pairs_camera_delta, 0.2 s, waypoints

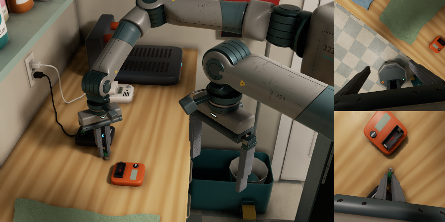R -209 133 1306, 0 83 56, -88 26 -39, 13. L 110 124 858, 0 82 57, -64 -43 64, 128. Camera 867, 0 -82 -57

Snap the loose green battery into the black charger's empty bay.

R: position x=-1 y=-9 z=-5 rotation rx=+0.0 ry=-1.6 rz=-1.2 grip=-13 | L: position x=+0 y=+0 z=+0
